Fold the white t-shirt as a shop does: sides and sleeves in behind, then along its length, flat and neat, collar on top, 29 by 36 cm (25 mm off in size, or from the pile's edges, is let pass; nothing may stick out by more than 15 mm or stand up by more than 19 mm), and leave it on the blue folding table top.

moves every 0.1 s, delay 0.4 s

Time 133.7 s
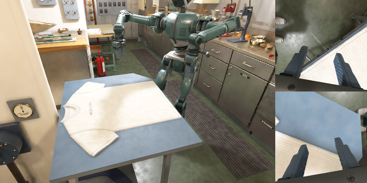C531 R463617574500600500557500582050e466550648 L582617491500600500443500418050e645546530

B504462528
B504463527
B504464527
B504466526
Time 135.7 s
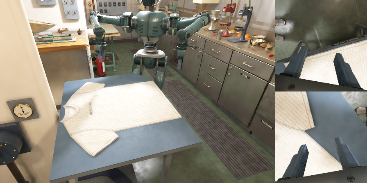C531 R432617556500600500525500597050e410550627 L572617520500600500475500403050e619546577

B500497502
hold
B500499501
hold
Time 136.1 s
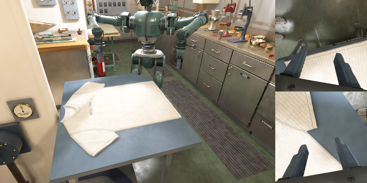C531 R430617555500600500523500597050e407550625 L571617521500600500477500403050e617546579

B500497502
B501496503
B501496503
B500495503
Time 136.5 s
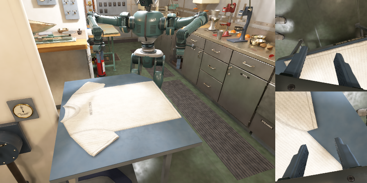C531 R430617554500600500523500597050e407550625 L571617522500600500478500403050e617546580

B500494504
B501494505
B501493506
B501492506
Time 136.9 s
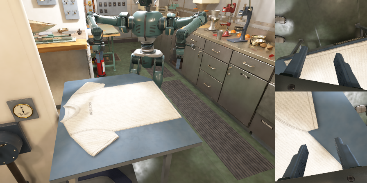C531 R429617554500600500522500598050e406550624 L571617522500600500478500402050e615546581

B501491506
B500491506
B500491507
B501491508
